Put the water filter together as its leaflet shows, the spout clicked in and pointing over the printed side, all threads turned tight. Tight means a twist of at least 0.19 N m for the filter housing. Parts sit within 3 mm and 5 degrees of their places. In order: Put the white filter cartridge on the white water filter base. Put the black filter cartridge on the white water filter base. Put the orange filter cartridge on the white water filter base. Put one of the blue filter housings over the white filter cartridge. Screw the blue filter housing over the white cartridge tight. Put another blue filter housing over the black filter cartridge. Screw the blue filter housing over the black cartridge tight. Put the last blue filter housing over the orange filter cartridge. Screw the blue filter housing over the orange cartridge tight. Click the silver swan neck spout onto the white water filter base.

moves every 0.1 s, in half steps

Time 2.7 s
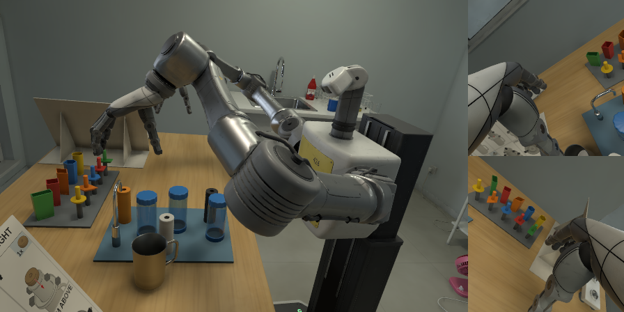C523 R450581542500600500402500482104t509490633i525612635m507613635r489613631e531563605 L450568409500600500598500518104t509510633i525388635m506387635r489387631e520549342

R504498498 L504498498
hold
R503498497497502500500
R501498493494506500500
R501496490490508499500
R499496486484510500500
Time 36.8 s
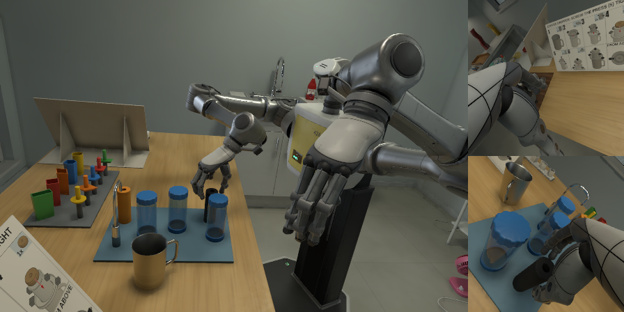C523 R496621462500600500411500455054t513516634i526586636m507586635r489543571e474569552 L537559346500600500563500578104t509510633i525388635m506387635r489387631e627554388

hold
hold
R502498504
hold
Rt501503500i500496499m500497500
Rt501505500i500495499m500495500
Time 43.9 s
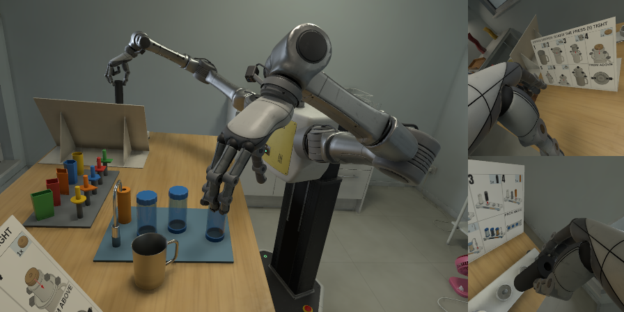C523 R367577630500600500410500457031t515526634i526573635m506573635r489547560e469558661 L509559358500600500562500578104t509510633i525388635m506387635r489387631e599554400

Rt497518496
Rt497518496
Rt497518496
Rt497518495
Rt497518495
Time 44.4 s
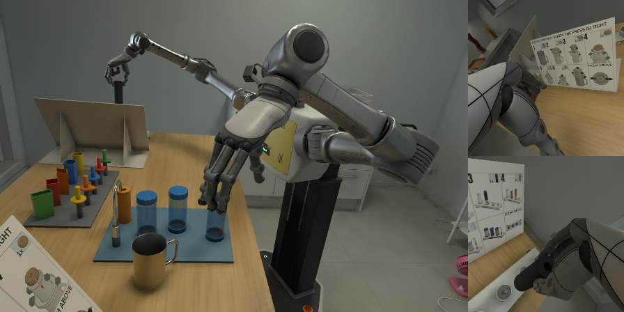C523 R366578630500600500410500457031t514526634i526573635m506573635r489547560e468558660 L507559359500600500562500578104t509510633i525388635m506387635r489387631e598554400

Rt496518495
Rt496518495
R501514501t496518495
R503532500t496518495
R503556500t496518495m500492498
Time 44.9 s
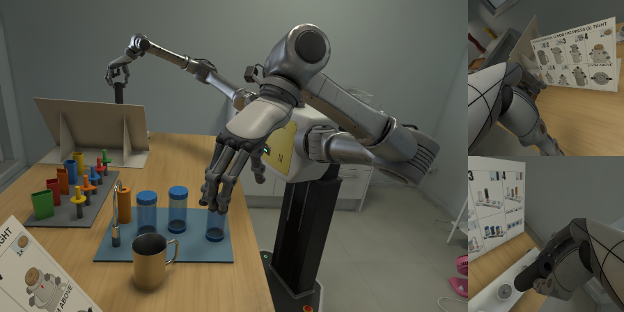C523 R366582630500600500410500457031t515526634i526573635m506573635r489547560e469559662 L508559359500600500562500578104t509510633i525388635m506387635r489387631e598554400

R503576500t496518495
R503586500t496518495
R503584500t496517495m500492497
R503570500t496517495
R503550500t496517496
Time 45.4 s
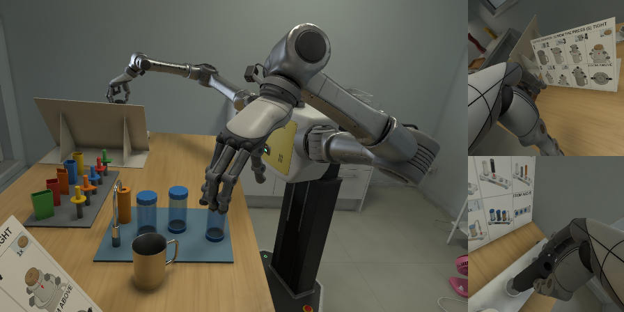C523 R366602630500600500410500457031t515526634i526573635m507573635r489547560e472564666 L508559359500600500562500578104t509510633i525388635m506387635r489387631e598554400

R503526500t496518496
Rt496518496
Rt496518495
Rt496518495
Rt496518495
Rt496518495
Rt496518495
R504496498t496518495
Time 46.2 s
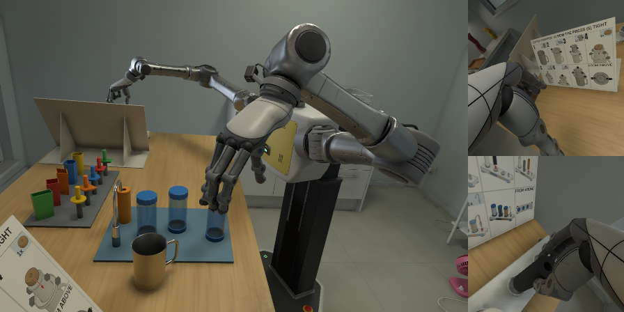C523 R366607630500600500410500457031t515526634i526573635m507573635r489547560e472564666 L508559359500600500562500578104t509510633i525388635m506387635r489387631e598554400

Rt495518495
Rt495518495
Rt495518495
R503498500t495518495
Rt495518495
R503502503t495518495
R502506504499500501500t495518495
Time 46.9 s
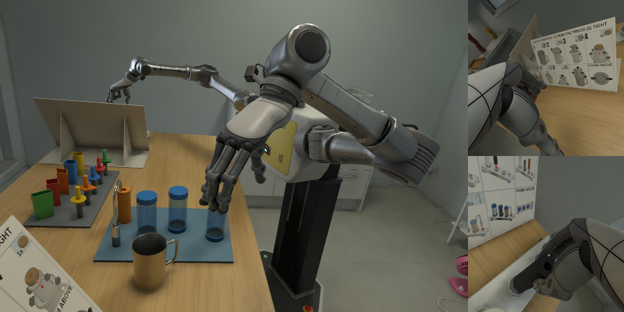C523 R366608630500600500410500457031t515526634i526573635m507573635r489547560e473564667 L508559359500600500562500578104t509510633i525388635m506387635r489387631e598554400

R500510503t495518495
R501510501t495518495
R503508500t495518495
R503508500t495518495
R503508500t495518495
